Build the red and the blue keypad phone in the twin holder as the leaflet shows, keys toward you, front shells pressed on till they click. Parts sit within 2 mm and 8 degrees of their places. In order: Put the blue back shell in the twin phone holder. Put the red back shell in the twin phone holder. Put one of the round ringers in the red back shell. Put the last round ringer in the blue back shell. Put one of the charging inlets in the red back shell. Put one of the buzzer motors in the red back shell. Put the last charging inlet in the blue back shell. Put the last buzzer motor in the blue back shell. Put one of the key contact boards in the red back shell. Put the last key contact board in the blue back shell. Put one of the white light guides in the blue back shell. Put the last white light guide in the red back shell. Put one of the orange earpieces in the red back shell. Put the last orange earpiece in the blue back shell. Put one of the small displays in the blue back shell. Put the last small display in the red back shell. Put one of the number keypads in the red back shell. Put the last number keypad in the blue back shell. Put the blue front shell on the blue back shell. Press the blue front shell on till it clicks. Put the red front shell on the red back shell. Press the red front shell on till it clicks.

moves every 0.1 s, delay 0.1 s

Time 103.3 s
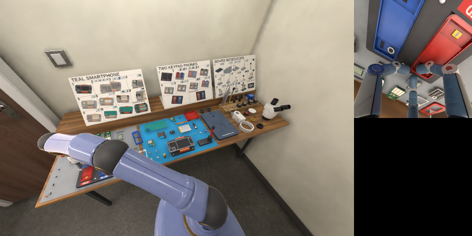C544 R380657329504598520406510468016t500484632i514508633m486509633e454578292

R500497501497500501500
R500497501495500501500
R501496501492500501500
R501496501490500502500
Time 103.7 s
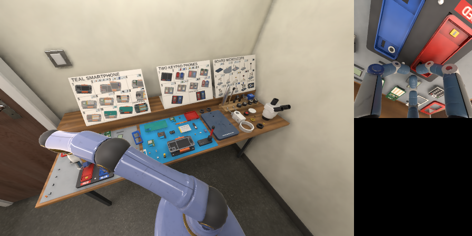C544 R380656329503599515406507468016t500484632i514508633m486509633e454578294

R500494502490500502500
R500493500491500502500
R499493493494500501500
R497494485
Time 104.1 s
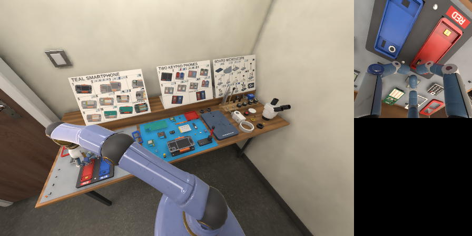C544 R380653328500600502406501467016t500484632i514508633m486509633e456580299

R497496488499500500500
hold
hold
hold
